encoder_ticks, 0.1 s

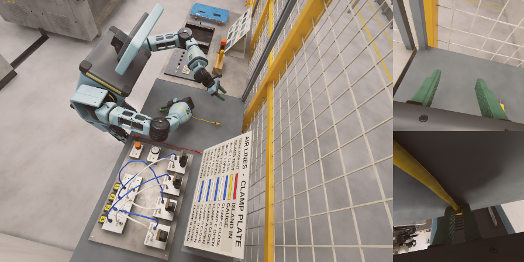R joints 120 10 -108 89 143 -88 69, 322 -2 15, -81 0 -58, 0 -100 0, 15. L joints 134 31 -106 96 45 -62 -97, 702 142 135, 82 1 -58, 1 -100 0, 57. Torso joints 356. Base. Camera 604 -747 1062, -2 52 -85, 97 21 11
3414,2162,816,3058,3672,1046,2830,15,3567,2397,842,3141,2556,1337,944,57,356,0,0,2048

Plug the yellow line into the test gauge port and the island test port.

3451,2174,812,3110,3638,1094,2848,0,3555,2382,840,3133,2546,1336,955,57,359,0,0,2048
